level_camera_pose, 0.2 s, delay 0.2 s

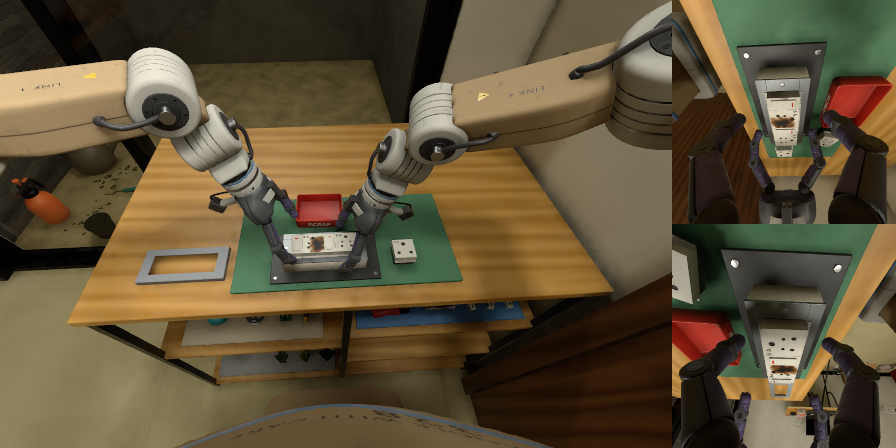R 13 486 323, -37 93 -2, 6 0 -100, 91, tips 0 -54 146, 0 54 147. L -85 447 318, 35 93 1, -6 1 100, 92, tips 0 55 146, 0 -54 147. Base. Camera 1385, 0 79 61, 100 0 0
R503622331463593498506500400091t500500500i500500500 L479612330535593501494501600092t500500500i500500500 B500500500

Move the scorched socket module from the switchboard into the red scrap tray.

L488612330537593502494500600092
